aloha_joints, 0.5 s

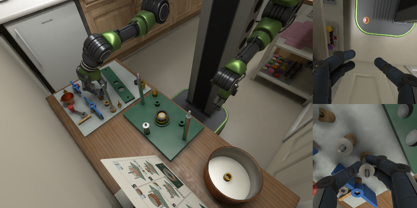R joints -10 10 87 -30 -69 -130, 579 -183 854, 1 0 -100, -81 58 0, 5, tips 0 -11 144, 12 10 146, -12 11 146. L joints 0 -33 103 0 -110 0, 152 221 728, 0 0 -100, -100 0 0, 34, tips 0 26 146, 12 -25 147, -12 -25 147. Torso joints 695. Base. Camera 725 387 1429, -39 -46 -80, -72 70 -4
[0.005, -0.567, 1.801, 0.001, -1.928, -0.003, 0.27, 0.000, 0.026, 0.146, 0.012, -0.025, 0.147, -0.012, -0.025, 0.147, -0.177, 0.174, 1.516, -0.516, -1.203, -2.272, 0.04, 0.000, -0.011, 0.144, 0.012, 0.010, 0.146, -0.012, 0.011, 0.146, 0.695, 0.000, 0.000, 0.000]

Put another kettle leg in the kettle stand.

[0.006, -0.568, 1.801, 0.000, -1.927, -0.004, 0.27, 0.000, 0.026, 0.146, 0.012, -0.025, 0.147, -0.012, -0.025, 0.147, -0.219, 0.182, 1.694, -0.509, -1.384, -2.330, 0.00, 0.000, -0.001, 0.139, 0.012, -0.001, 0.142, -0.012, 0.000, 0.141, 0.695, 0.000, 0.000, 0.000]
